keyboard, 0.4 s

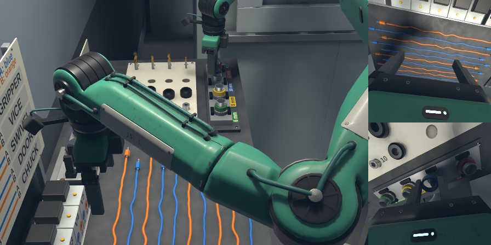R 74 721 1297, -1 100 0, 26 0 97, 35. L -156 559 596, 0 100 0, 1 0 100, 110. Base. Camera 1676, -1 59 81, 100 2 0

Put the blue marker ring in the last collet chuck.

R> d9 f2 w7 x12
